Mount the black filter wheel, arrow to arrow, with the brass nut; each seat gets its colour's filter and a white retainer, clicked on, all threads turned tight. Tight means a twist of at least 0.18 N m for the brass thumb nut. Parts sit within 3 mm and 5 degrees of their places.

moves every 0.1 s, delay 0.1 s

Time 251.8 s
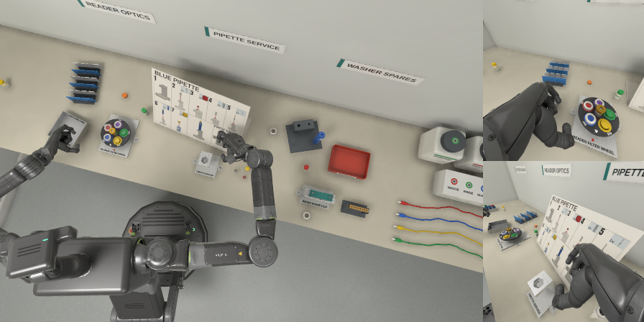C580 R483790316444582487477499597029t516516607i516577607m506543574r490540566l478539560e518755223 L329804328558579520535498406029t516483607i516423608m506457574r490460566l479461560e251773248

R557500518500520495500 L463499489501507496500
R553499524500521496500 L474500493
R550500528500520496500 L483501496500501499500
R549500532500520495500 L492500498
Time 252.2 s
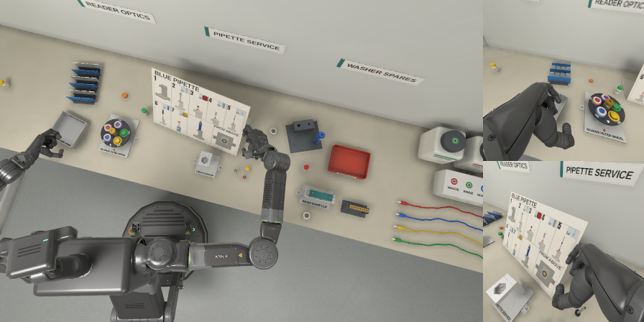C580 R507790325447585505507499600029t516516607i516577607m506543574r490540566l478539560e518755223 L315803324563576516527499404029t516483607i516423608m506457574r490460566l479461560e244763229

R548503534499520495500
R547508535499520496500
R545516533499519496500e496506530
R539527530499518496500e495504528
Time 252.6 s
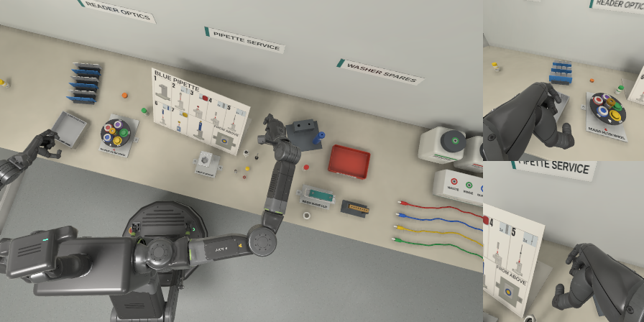C580 R524793337453587515530500595029t516516607i516577607m506543574r490540566l478539560e518757231 L315803323563576516527499404029t516483607i516423608m506457574r490460566l479461560e244762228

R533536526499518495500
R524547520499517496500
R516554513499516496500
R508556507498514497500
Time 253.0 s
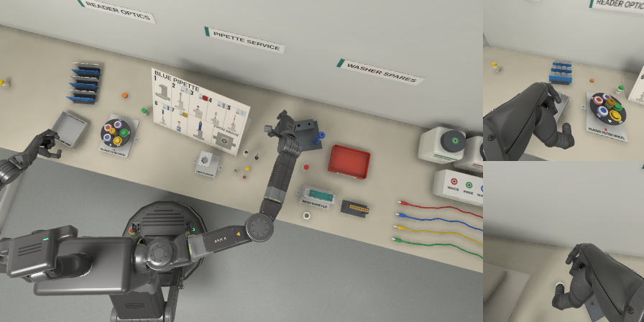C580 R537811347463590524553499585029t516516607i516577607m506543574r490540566l478539560e515761242 L315803324563576516527498404029t516483607i516423608m506457574r490460566l479461560e244762228

R502552503499512497500
R499545501499510498500
R498536500499507498500
R499525500500504499500
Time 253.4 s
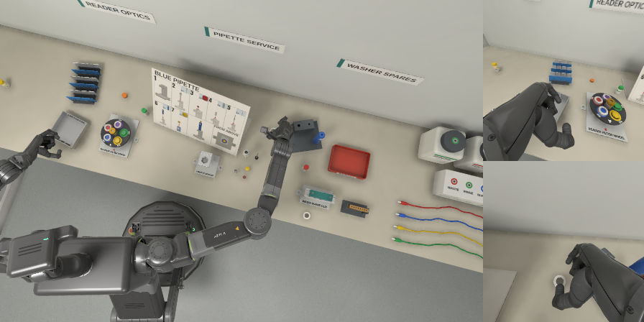C580 R538827348469591527564499577029t516516607i516577607m506543574r490540566l478539560e514764244 L315803324563576516527498404029t516483607i516423608m506457574r490460566l479461560e244762228

R499516500
R500508499
hold
R499500500
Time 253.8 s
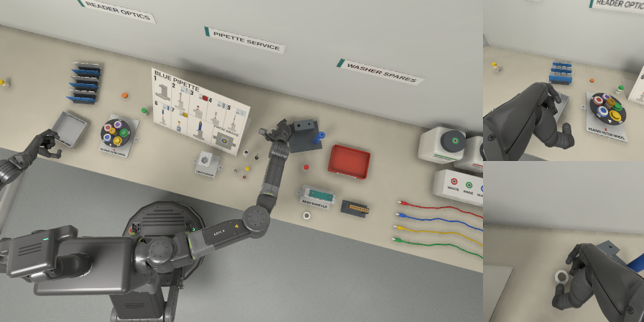C580 R538833348470591528565499576029t516516607i516577607m506543574r490540566l478539560e514767245 L315803324563576516527498404029t516483607i516423608m506457574r490460566l479461560e244762228

hold
R499499500
hold
hold
L499500500
R500498500
hold
hold
R499499500
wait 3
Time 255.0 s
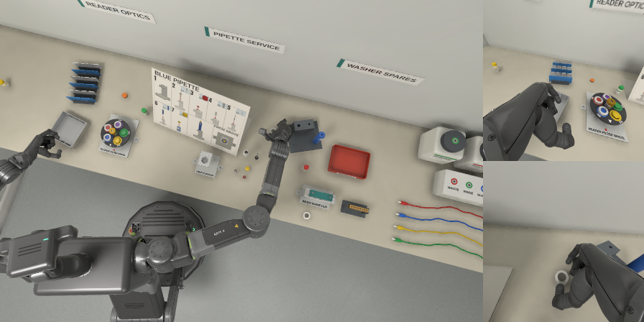C580 R538833348470591528565498576029t516516607i516577607m506543574r490540566l478539560e513767245 L315804324563576516527498404029t516483607i516423608m506457574r490460566l479461560e244763228

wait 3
R499505500499500500500t500505499i500495500
R499510500
R499513501t500505500
R500512501i501495500
R500509500t501502500i501495500
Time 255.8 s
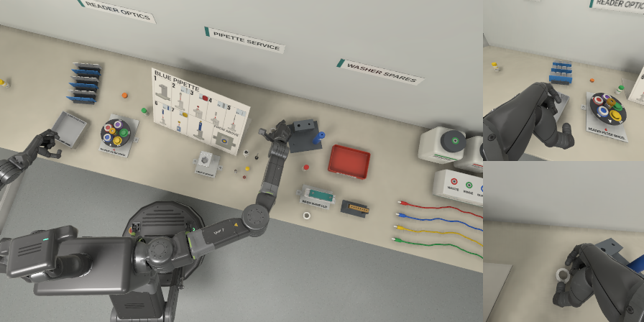C580 R538837348470591527565499576021t516521606i517572607m506543574r490540566l478539560e513769247 L315804324563576516527498404029t516483607i516423608m506457574r490460566l479461560e244763228

R500506499
Rt500502500i500495500
Rt499500500i500499500
Rt500502499i500498499m500500498r500500499l501500499
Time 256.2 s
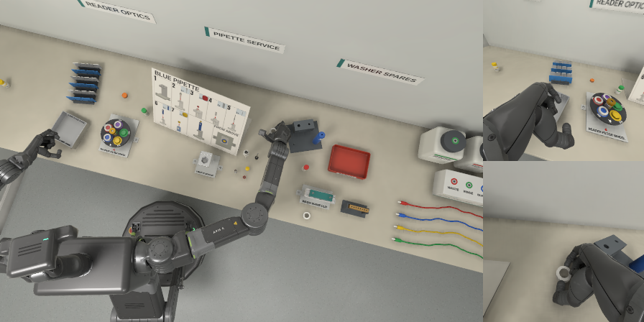C580 R538840348470591527565499576018t517523606i517568607m506543574r490540566l478539560e512770247 L315804324563576516527498404029t516483607i516423608m506457574r490460566l479461560e244763228

Rt501505499i501496498m500500497r500500497l501500497
Ri501495498m500500497
Rt500506499i501494498m500500497r500500497
Ri501493498m500500497r500500497l501501497
